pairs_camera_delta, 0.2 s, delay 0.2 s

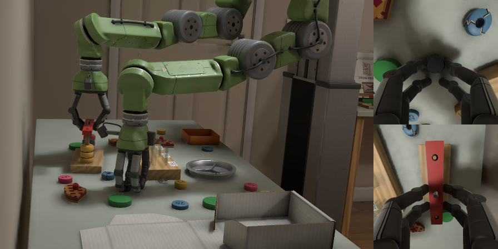R -267 -1 1385, -7 97 22, -99 -4 -14, 19, tips 18 -17 146, 18 18 146, -18 18 146, -18 -17 146. L -130 144 1210, -6 98 21, 22 -19 96, 26, tips 19 20 147, 18 -22 146, -18 -15 145, -18 14 145. Base. Camera 418, 7 -98 -21

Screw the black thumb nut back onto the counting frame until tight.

R: position x=+0 y=+0 z=+0 grip=+11 thumb thumb_x=+0 thumb_y=-8 thumb_z=+0 index index_x=+0 index_y=+7 index_z=+0 middle middle_x=+0 middle_y=+7 middle_z=+0 ring ring_x=+0 ring_y=-8 ring_z=+0 | L: position x=+0 y=+1 z=+0 rotation rx=+0.0 ry=+0.0 rz=+0.0 grip=-15 thumb thumb_x=+0 thumb_y=-6 thumb_z=-2 index index_x=+0 index_y=+8 index_z=-2 middle middle_x=+0 middle_y=+2 middle_z=-1 ring ring_x=+0 ring_y=-2 ring_z=+0 | base forward=+0 left=+0 turn_left=+0.0
